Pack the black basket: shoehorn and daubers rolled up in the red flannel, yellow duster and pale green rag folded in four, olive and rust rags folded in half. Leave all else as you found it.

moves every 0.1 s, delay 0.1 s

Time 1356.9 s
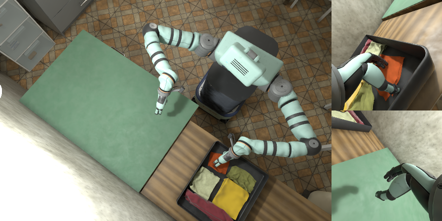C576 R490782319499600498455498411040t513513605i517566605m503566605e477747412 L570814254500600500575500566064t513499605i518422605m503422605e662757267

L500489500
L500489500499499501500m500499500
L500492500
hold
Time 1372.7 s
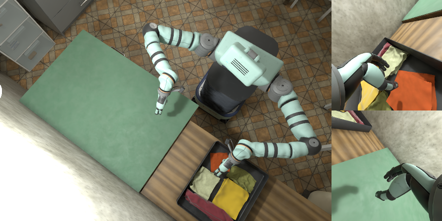C576 R490782319499600498455498411040t513513605i517566605m503566605e477747412 L566803243491599489559514579044t513489604i518433605m503433605e659753268

L508504511504489497500
L508506510505489497500
L507508509505490496500
L505508507504491497500
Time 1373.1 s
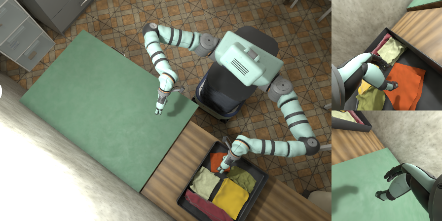C576 R490782319499600498455498411040t513513605i517566605m503566605e477747412 L569806247498600495546505589044t513489604i518433605m503433605e656752267

L504508505504493498500
L503505504503495499500
L501501502
hold
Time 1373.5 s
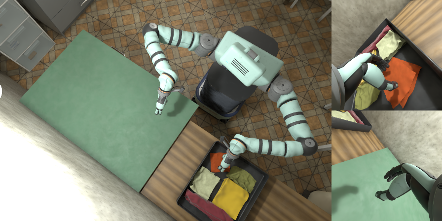C576 R490782319499600498455498411040t513513605i517566605m503566605e477747412 L570809249500600499539501592044t513489604i518433605m503433605e654753267

hold
L501501501
L501504501
L501504500
L501504500
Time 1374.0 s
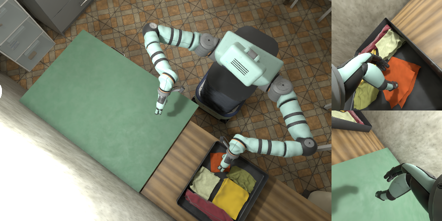C576 R490782319499600498455498411040t513513605i517566605m503566605e477747412 L570811249500600499539501592044t513489604i518433605m503433605e654753267

L501504501
L500504501
L500504501
L501504501
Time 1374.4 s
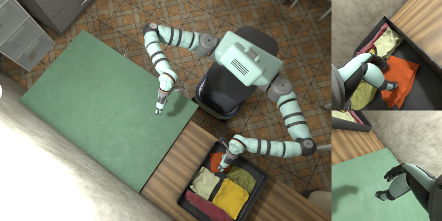C576 R490782319499600498455498411040t513513605i517566605m503566605e477747412 L570813249500600499539501592044t513489604i518433605m503433605e654755266

L501502501
hold
hold
L500500501500503500500
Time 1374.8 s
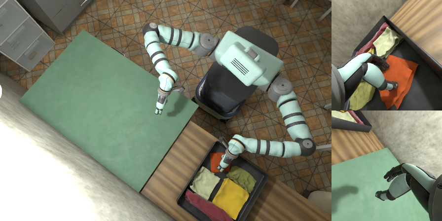C576 R490782319499600498455498411040t513513605i517566605m503566605e477747412 L570814249500600499539501592044t513489604i518433605m503432605e654755266

L500500502500507500500
L500500503500508500500i500500501m500500501
L500500503500508500500
L500500503500508500500
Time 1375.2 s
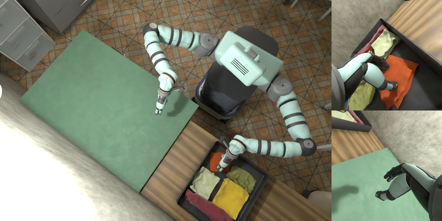C576 R490782319499600498455498411040t513513605i517566605m503566605e477747412 L570814250500600499547501588044t513489604i518432605m503432605e656756267

L500501503500508500500m501500500
L499501504500508500500
L499501504500508500500
L500501503501508500500i500500499
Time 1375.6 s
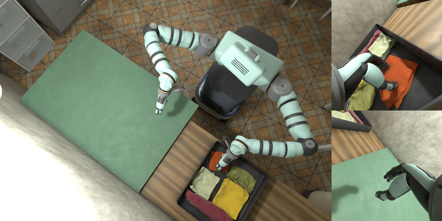C576 R490782319499600498455498411040t513513605i517566605m503566605e477747412 L569814251500600499557501582044t512489604i518432606m504432605e657756267

L500500503501508500500
L499500503500508500500
L499500503500508500500t500501501
L500500504500507500500
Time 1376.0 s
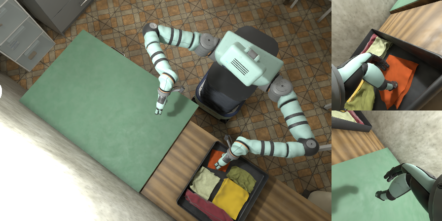C576 R490782319499600498455498411040t513513605i517566605m503566605e477747412 L569814251500600499567501574043t512489604i518433605m504433605e659757267

L500500504500507500500
L500501503501508500500t501501500m499500500
L500501503500508500500e500500500
hold
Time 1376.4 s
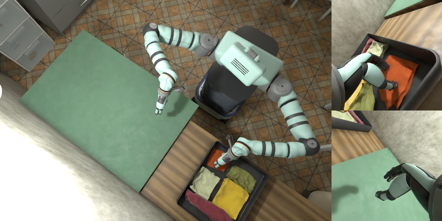C576 R490782319499600498455498411040t513513605i517566605m503566605e477747412 L568814253500600500575500566043t512488605i518433605m503433605e660757267

hold
hold
L500494500500500501500t501508500i500495501m500493501
L500488500499501502500t502512499i500492500m500489500
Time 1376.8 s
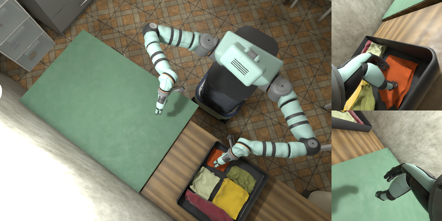C576 R490782319499600498455498411040t513513605i517566605m503566605e477747412 L568814253500600499576501565044t512489605i518432605m503432605e660756267

L499485499498501503500t501509500i500493500m500492500
L498485498498500503500t500503500
L497488494497500503500m501500500
L495492491497500504500
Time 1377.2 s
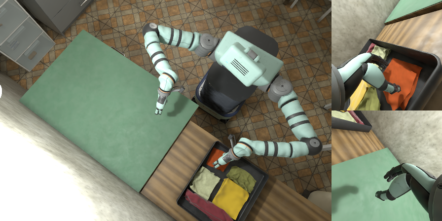C576 R490782319499600498455498411040t513513605i517566605m503566605e477747412 L567808251496600496577505564062t513498605i518425605m503423605e661755268

L494494490497500504500t499499500m500501500
L494495489497500504500
L494495490497500504500
L494494490497500503500
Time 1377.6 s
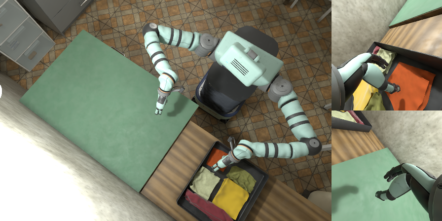C576 R490782319499600498455498411040t513513605i517566605m503566605e477747412 L564806246490599492576513564060t513497605i518425605m503424605e661756267

L493495489497500503500
L493495489497499504500
L494495489497499504500
L494496489496500504500
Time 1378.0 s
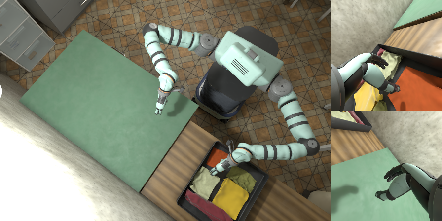C576 R490782319499600498455498411040t513513605i517566605m503566605e477747412 L561804241485598488575519563060t513497605i518425605m503424605e659757267

L493498490497500504500
L493500490497500503500
L494503490497500503500
L495505490
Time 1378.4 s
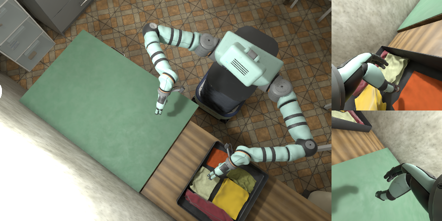C576 R490782319499600498455498411040t513513605i517566605m503566605e477747412 L557804236481597484574525562060t513497605i518425605m503424605e657760266

L495505492498500502500
L496504494498500502500
L499501497
hold
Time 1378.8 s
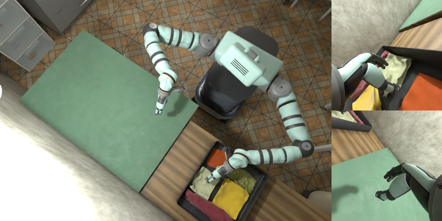C576 R490782319499600498455498411040t513513605i517566605m503566605e477747412 L555807232478596481573529562060t513497605i518425605m503424605e656762265

L501499501
hold
L500499501
L499500499
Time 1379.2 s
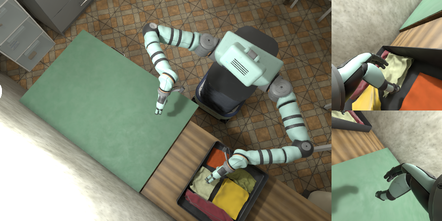C576 R490782319499600498455498411040t513513605i517566605m503566605e477747412 L555807232478596481573529562060t513497605i518425605m503424605e656762265

L499501498
L499502498
L499503498e494501499
L498503498
